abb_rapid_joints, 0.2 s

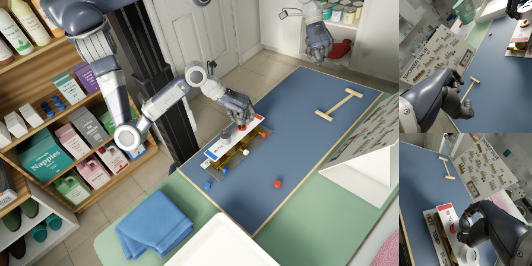R joints 22 33 -72 107 19 -81 25, 416 38 153, 0 0 -100, 81 59 0, 36, tips 16 21 124, 24 72 125, 7 71 125, -10 42 56, -22 42 51. L joints 85 88 -105 89 114 -45 -44, 463 391 189, 0 0 -100, -82 57 0, 25, tips 16 -19 107, 16 -74 108, 6 -44 74, -10 -40 66, -21 -39 59. Torso joints 706. Base. Camera 894 -388 780, -62 33 -71, 64 74 -22
T_ROB_R: MoveAbsJ [21.5,33.1,-72.2,107.5,18.5,-80.6,24.8], vmax, fine, tool0;
T_ROB_R: g_MoveTo 35.6;
T_ROB_R: Set_thumb [15.6,20.9,124.2];
T_ROB_R: Set_index [23.6,72.1,125.3];
T_ROB_R: Set_middle [6.6,70.8,125.0];
T_ROB_R: Set_ring [-10.1,42.4,56.1];
T_ROB_R: Set_little [-22.0,42.2,50.8];
T_ROB_L: MoveAbsJ [84.8,88.3,-104.6,89.0,114.1,-45.1,-43.7], vmax, fine, tool0;
T_ROB_L: g_MoveTo 24.6;
T_ROB_L: Set_thumb [15.8,-19.0,107.0];
T_ROB_L: Set_index [16.4,-73.6,107.8];
T_ROB_L: Set_middle [6.2,-43.7,74.3];
T_ROB_L: Set_ring [-9.6,-40.3,65.6];
T_ROB_L: Set_little [-21.2,-39.3,59.4];
Set_torso [706.3];
Set_base [0.0,0.0,0.0];

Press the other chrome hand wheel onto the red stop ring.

T_ROB_R: MoveAbsJ [22.9,31.1,-73.7,106.4,16.8,-78.5,24.1], vmax, fine, tool0;
T_ROB_R: g_MoveTo 20.8;
T_ROB_R: Set_thumb [17.5,48.5,116.3];
T_ROB_R: Set_index [21.8,57.6,122.0];
T_ROB_R: Set_middle [6.1,57.8,120.3];
T_ROB_R: Set_ring [-10.2,42.6,56.0];
T_ROB_R: Set_little [-21.5,41.8,51.0];
T_ROB_L: g_MoveTo 25.0;
T_ROB_L: Set_thumb [15.4,-19.3,107.1];
T_ROB_L: Set_index [16.3,-73.7,107.8];
T_ROB_L: Set_middle [6.3,-43.7,74.4];
T_ROB_L: Set_ring [-9.6,-40.2,65.1];
T_ROB_L: Set_little [-21.0,-39.2,59.7];
